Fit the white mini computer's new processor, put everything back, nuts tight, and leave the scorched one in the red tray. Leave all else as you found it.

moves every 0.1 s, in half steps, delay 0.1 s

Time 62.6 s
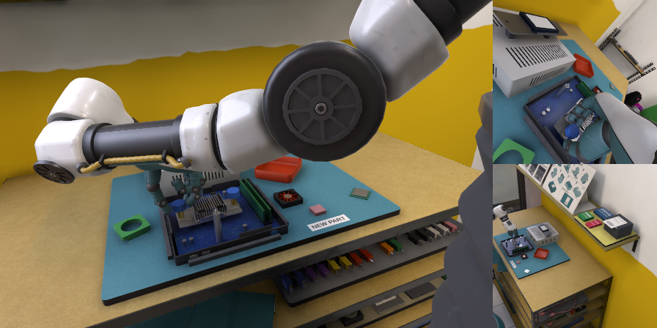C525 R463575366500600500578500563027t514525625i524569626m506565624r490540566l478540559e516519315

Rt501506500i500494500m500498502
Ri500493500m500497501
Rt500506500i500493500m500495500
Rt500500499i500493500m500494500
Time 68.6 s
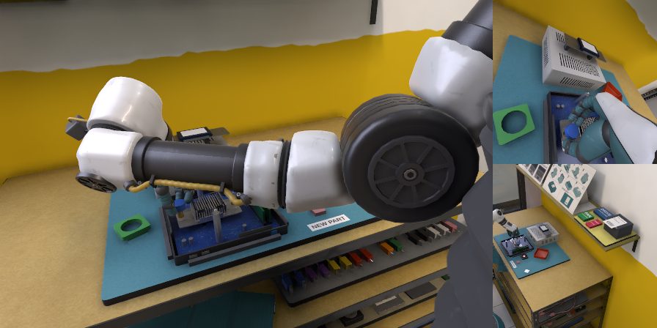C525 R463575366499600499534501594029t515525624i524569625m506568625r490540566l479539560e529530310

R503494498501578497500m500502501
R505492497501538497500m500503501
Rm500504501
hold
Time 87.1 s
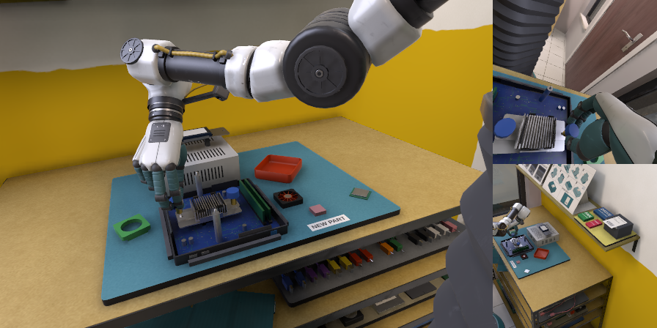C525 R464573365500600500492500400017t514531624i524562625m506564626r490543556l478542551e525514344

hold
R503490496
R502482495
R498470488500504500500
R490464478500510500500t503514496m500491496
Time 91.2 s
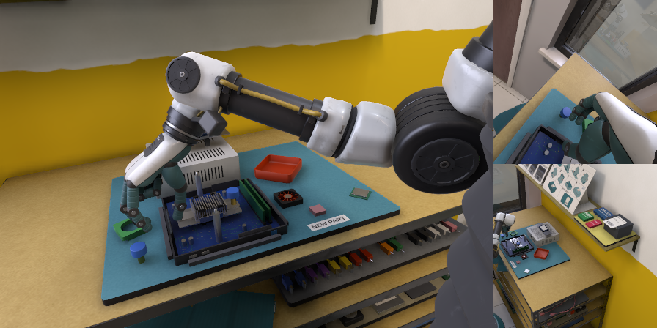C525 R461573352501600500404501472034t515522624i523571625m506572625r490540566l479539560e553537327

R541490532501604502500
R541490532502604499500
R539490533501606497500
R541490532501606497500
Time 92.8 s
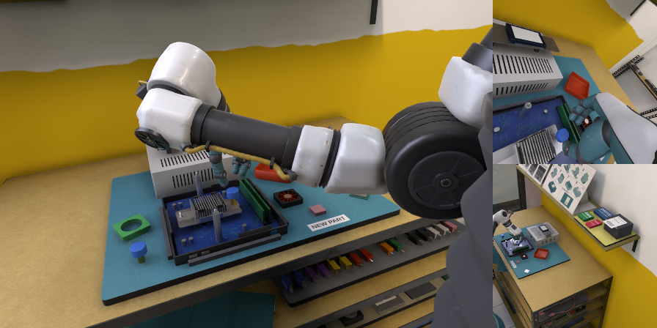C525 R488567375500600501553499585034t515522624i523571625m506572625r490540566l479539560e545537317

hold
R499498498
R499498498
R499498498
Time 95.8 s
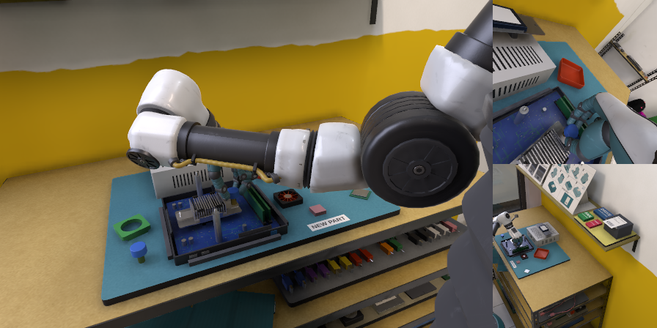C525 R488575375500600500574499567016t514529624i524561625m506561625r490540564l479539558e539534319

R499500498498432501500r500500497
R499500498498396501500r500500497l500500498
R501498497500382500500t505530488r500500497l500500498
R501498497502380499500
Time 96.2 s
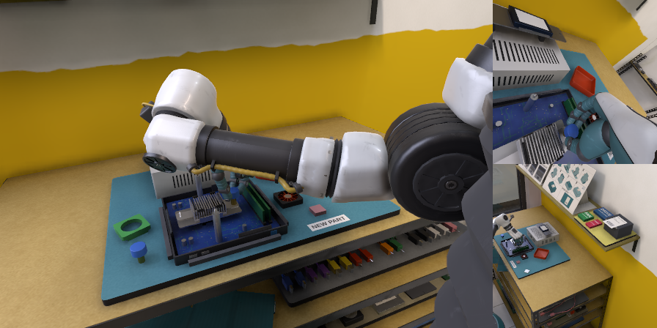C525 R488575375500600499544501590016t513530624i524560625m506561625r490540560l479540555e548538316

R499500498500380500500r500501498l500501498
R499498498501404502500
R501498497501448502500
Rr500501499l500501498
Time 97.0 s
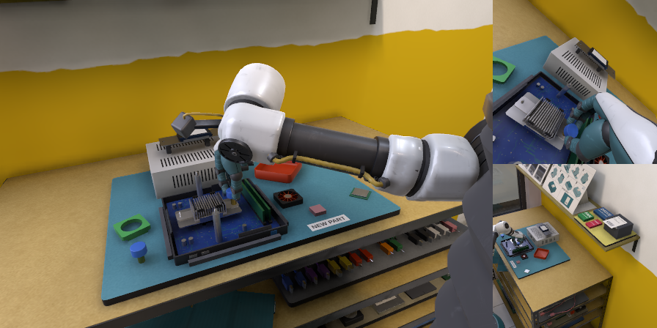C525 R488575375500600500462500593016t515530624i525561625m506561625r490541557l478542551e570542319

R499500498500456500500t501523492i497489496m499490496r499501499
R499500498500414500500t501516495i498492497m500493497r500501499
R499498498500390500500
R499498498500384500500t501517495
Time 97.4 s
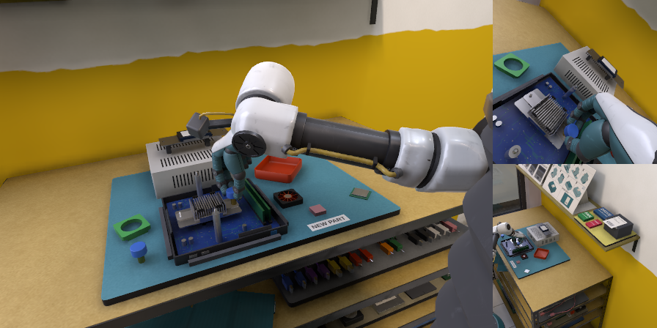C525 R488575374500600500439500579016t514530624i524561625m506561625r490542556l478542550e576541324

R499498498500386500500t501518494i498491497m499491496
R499498498500392500500
R501498497498394501500m500492497
R499498498498396501500
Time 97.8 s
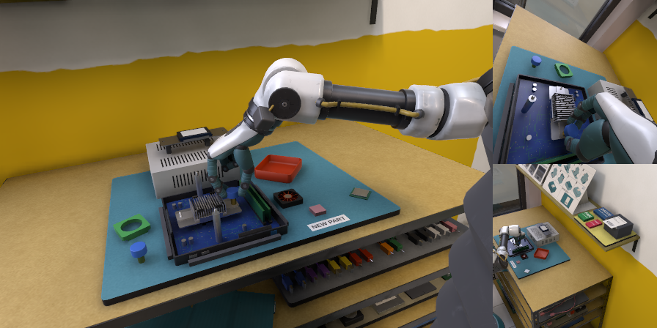C525 R488575374501600501401501515017t514530624i524561625m506561625r490543556l478542550e587531345

R499498498497398499500t501517495m500492497
R501498497499398498500
R501498497500394500500
R501500497500388500500
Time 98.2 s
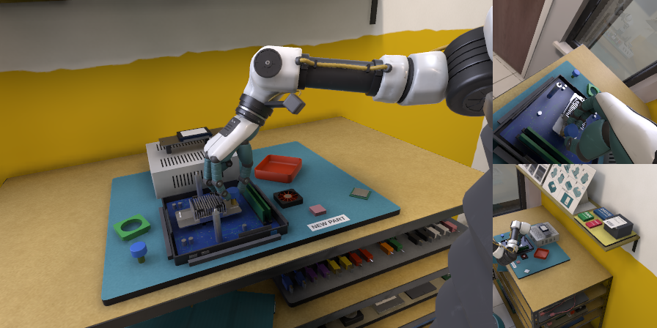C525 R488575374501600500415501447017t514530624i524562625m506561625r490543556l478542550e579524357

R499498498499386498500
R499498498499384498500
R501498497499400498500t500517495
R501498497499440498500m500493497
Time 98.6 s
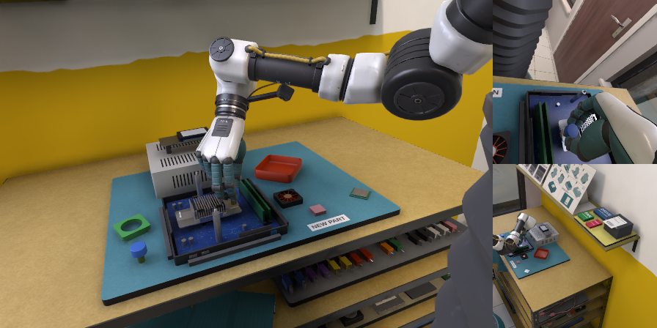C525 R488575374500600500475500403017t514529624i524561625m506561625r490543556l478542550e556523355

hold
hold
hold
R501496497501504502500t500511497i499495498m500496498
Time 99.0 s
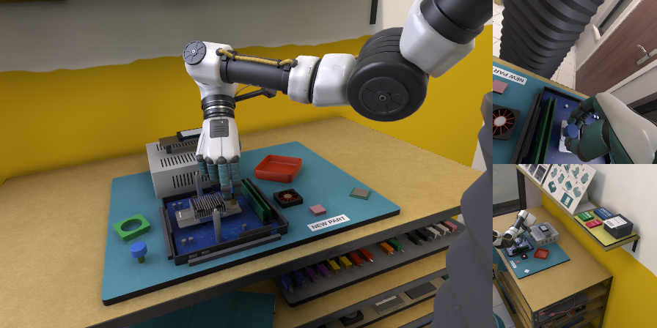C525 R488575374501600499502499400017t514529624i524561625m506561625r490543556l478542550e547522353

R501494497501510502500t500502500i500499500m500499500
R501494497500522500500t500498500i500502500m500502500
R499496498502538499500t500496500i500504500m500503500
R500496500502566499500t501496500i500505500m500505500
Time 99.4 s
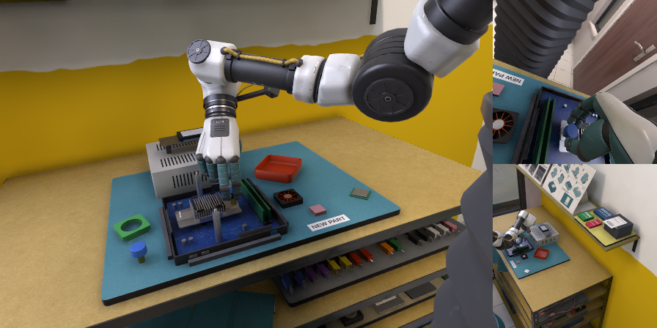C525 R488575374500600500495500400020t513528625i524562625m507563625r490543556l478542550e549522353

R502496499500592500500m500504500
R503496498500608500500t501499500i500503500m500504500r500499502l500499501
R503496496501612502500
R500496496501608502500l500499501
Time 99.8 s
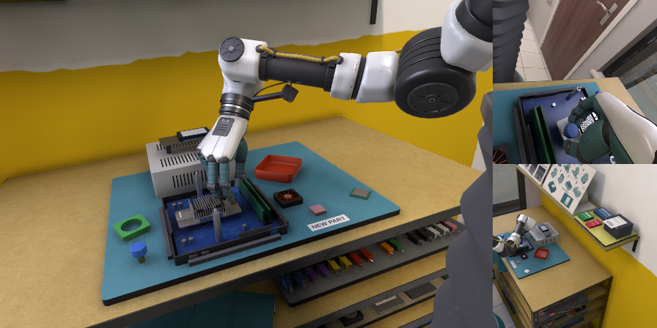C525 R488575375501600500442501418028t514524624i524567625m507566625r490542556l478542551e568523358

R498496497499604503500m500503501r500500502l501500501
R496498497499602503500l501500501
R496498497501600502500m500501500l501500502
R499498498500602500500r500499503
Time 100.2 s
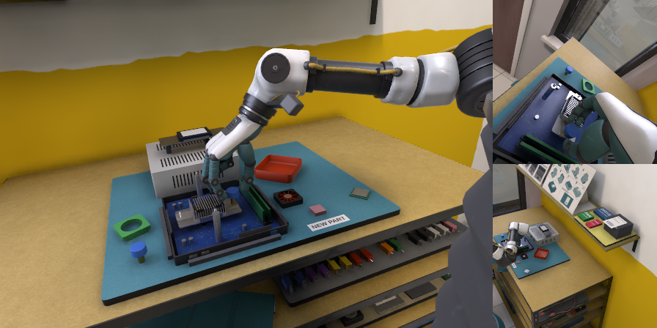C525 R488575374501600500403501476029t514524624i524568625m507569626r490542559l478541552e585525355

R499498498502604499500m500499500
R500500500502610499500l500499502
R497500499502612499500t500501500r500500502l500500503
R500502500502614499500r500500502
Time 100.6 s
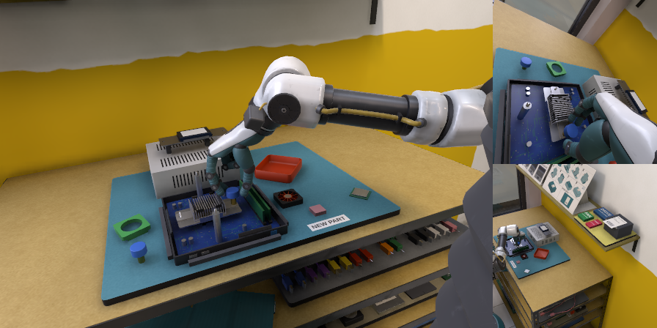C525 R488574374500600499411500545029t514524624i524568625m507569625r490541561l479540554e585536337

R499500498501612497500r500500502l500500502
R499500498501612497500r500500502l500500502
R499498498501612497500r500500502
R499500498501612497500r500500502l500500501
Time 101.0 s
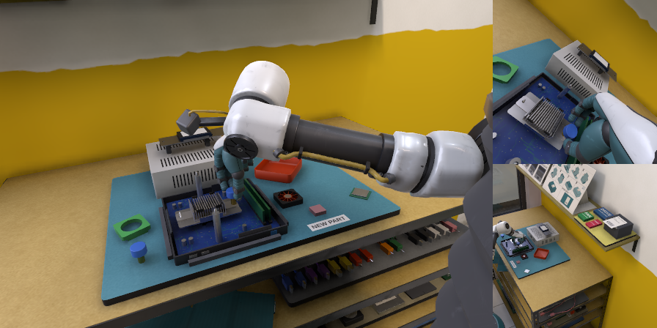C525 R488575375499600499468500595028t515525624i524568625m507568626r490541564l478540557e569542319

R499500498499614498500
R500498496498612497500l500499501
R500496496498612497500
R500496496500590496500
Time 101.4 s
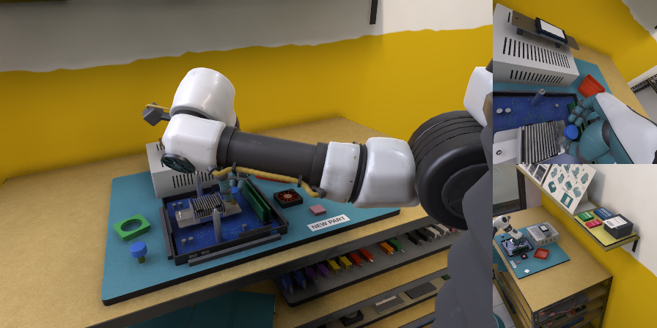C525 R488575375499600500542501591028t515525624i524568625m507568626r490541566l478540558e549539316

R501496497501548497500l501500501
R502496495499514498500t501499500
hold
Rt502498500
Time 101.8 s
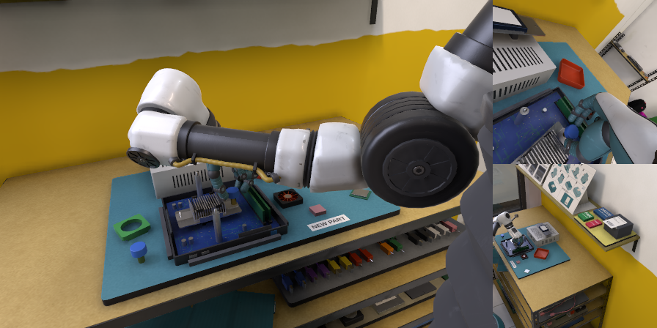C525 R488575375500600500574500567027t514526624i524568625m507568626r490541566l479539560e540534319

Rt501499500
hold
Rt500504500i500496500m500494500
hold
Rt500504500i500495500m500494499
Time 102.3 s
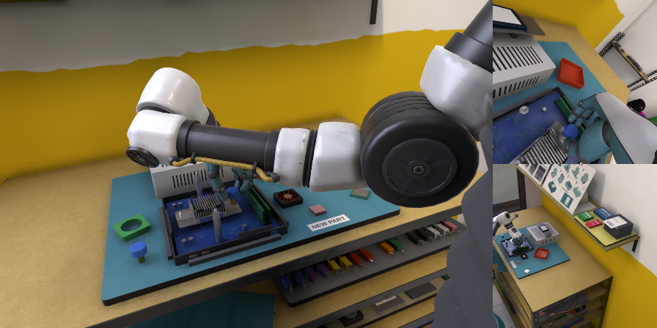C525 R488575374500600500574500567024t515527624i524566625m507565626r490541566l479539560e539534319

R502498499t500501500i500495500m500494499
Rt500499500i500495500m500499499
Rt500501500i499500500
Rt500507499i499499500m499497499r500500499l500500499
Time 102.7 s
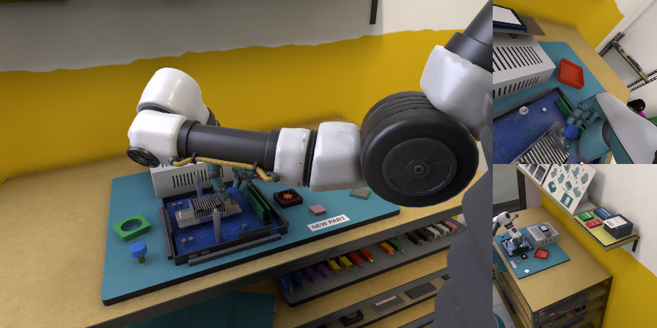C525 R488575375500600500574500567020t515527624i524561626m507563625r490541566l479539560e540534319

Rt501512497i499497498m499495498r500500497l500500497
R501496497500478500500
R501496497500434500500i500495498m500494498r500500497l501500497
R502496499500400500500r500500497
R502496499501386502500t500509498i499495499l501501498
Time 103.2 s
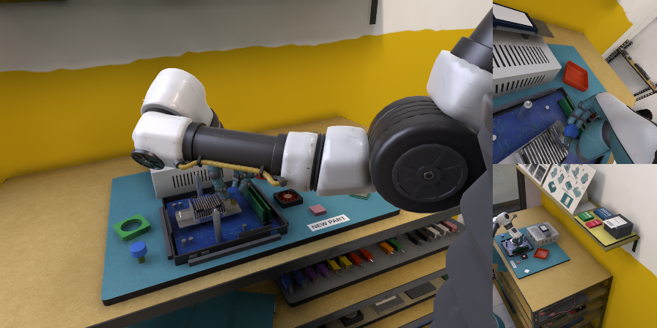C525 R488575374501600499560500580018t516529624i524562625m506562625r490541563l479539557e544536317

R500496500501384502500r500500497l500500498
R499496498501382502500t499512497i499495499l500500498
R499496498500382500500t499513497i499494499m500494498r500501497l500500498
R501496497500382500500t499515496i499494498m500493498l500501498
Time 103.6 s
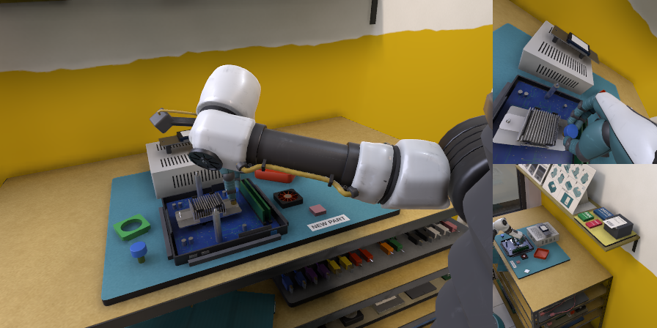C525 R488575375500600499486501599018t516529624i524562625m506561625r490540559l479540554e563541316

R499496498500384500500r499501498
R499498498501384502500r499501498l500501499
R499498498498386501500l500501499
R501496497498388501500
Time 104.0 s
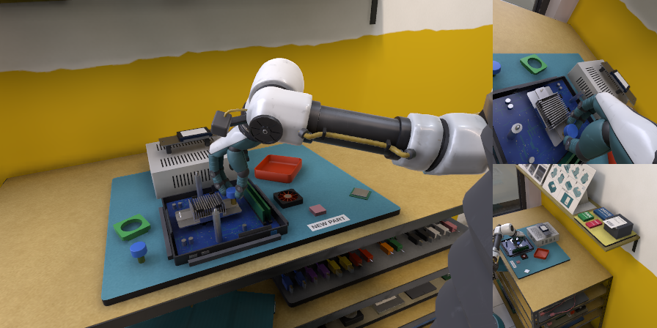C525 R488575375501600501419500559017t516529624i524561625m506561626r490542557l479541552e581538331

R501498497497394499500
R499498498497396499500
R499498498497400499500
R501496497498400501500
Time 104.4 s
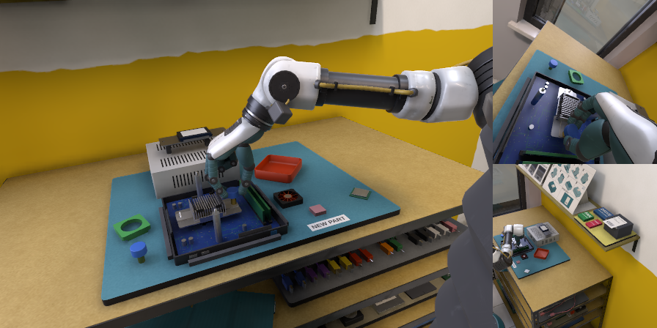C525 R488575374501600501401501489017t516529624i524562625m506562626r490542556l478542551e586527352

R501496497497398499500
R500498500499394498500t498511497i499495499m500494497r500501499
R499498498499388498500t498509497i500496499
R501498497500384500500t498510497
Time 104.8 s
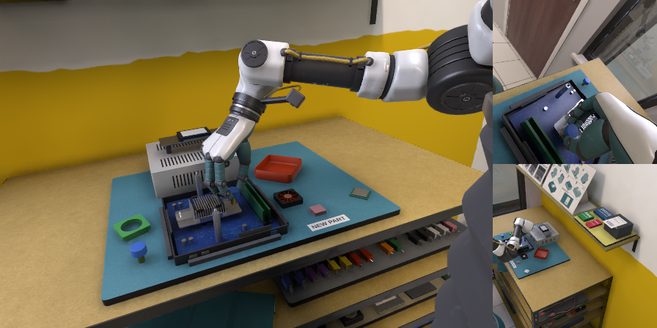C525 R488575374501600500431501427017t516529624i524562625m506562626r490542556l478542551e573523358

R501496497500384500500t498512497i499495499
R501496497499414498500t499513497i499495499m499493498
R501496497499458498500t499514496i499494498
hold
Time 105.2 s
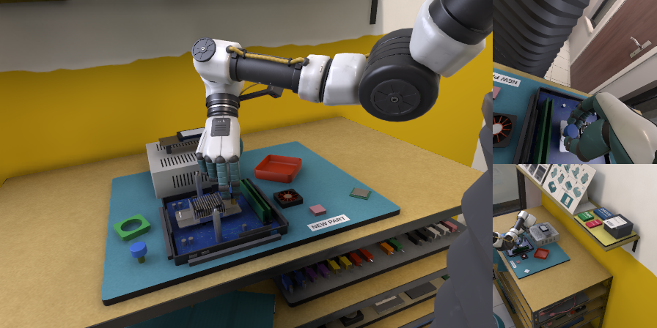C525 R488575374500600500497500400018t515529624i524561625m506562625r490543556l478542551e549522353

Rm500493497
Ri499495499
R499496498502502499500t499508498i499497499m500496498
R499496498502504499500t500502500i500499500m500499500
